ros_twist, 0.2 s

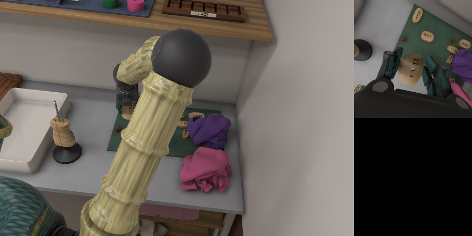R 708 -141 250, 36 8 -93, 24 -97 1, 58. Base. Camera -204 -415 1058, 74 6 -67, 15 -99 8

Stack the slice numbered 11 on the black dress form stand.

twist: {linear: {x: -0.137, y: 0.200, z: 0.112}, angular: {x: -0.02, y: 0.00, z: 1.84}}
gripper: {position: 0.050}
cmd_vel: {linear: {x: 0.000, y: 0.000}, angular: {z: 0.00}}
